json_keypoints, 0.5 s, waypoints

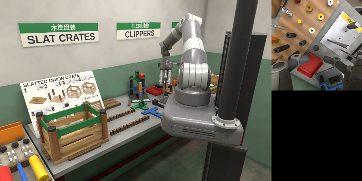R 263 -644 119, -10 0 -100, -3 100 0, 40, tips 0 -33 158, 30 125 157, 0 30 160, -30 124 156. Base. Camera 54 801 570, 29 -89 -34, -95 -31 0
{"arm": {"points": [275.2, -644.6, 238.3, 264.0, -674.2, 118.8, 262.5, -614.6, 119.1], "thumb": [0.0, -33.1, 158.0], "index": [30.3, 125.0, 156.6], "middle": [0.0, 29.9, 160.3], "ring": [-30.3, 124.4, 156.5]}, "base": [0.0, 0.0, 0.000]}

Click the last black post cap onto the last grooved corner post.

{"arm": {"points": [275.0, -644.2, 194.4, 264.0, -674.0, 74.9, 262.5, -614.8, 75.0], "thumb": [0.0, -32.3, 157.5], "index": [30.3, 126.0, 155.7], "middle": [0.0, 30.4, 159.6], "ring": [-30.3, 124.4, 156.4]}, "base": [0.0, 0.0, 0.001]}
